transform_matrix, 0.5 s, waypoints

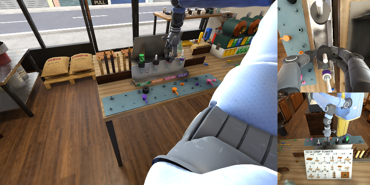R 559 -824 964, 3 -1 -100, 83 -56 3, 36, tips 0 -30 176, 15 29 178, -15 29 178. Base. Camera 113 -68 1374, 54 -52 -66, -70 -71 0
matrix: 0.558 0.829 0.034 0.559 0.829 -0.559 -0.009 -0.824 0.011 0.033 -0.999 0.964; gripper: 0.036; thumb: 0.000 -0.030 0.176; index: 0.015 0.029 0.178; middle: -0.015 0.029 0.178
base: 0.000 0.000 0.000

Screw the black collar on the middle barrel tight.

matrix: 0.922 0.386 0.021 0.561 0.387 -0.922 -0.024 -0.823 0.010 0.030 -0.999 0.963; gripper: 0.022; thumb: 0.000 -0.019 0.173; index: 0.015 0.022 0.176; middle: -0.015 0.020 0.176
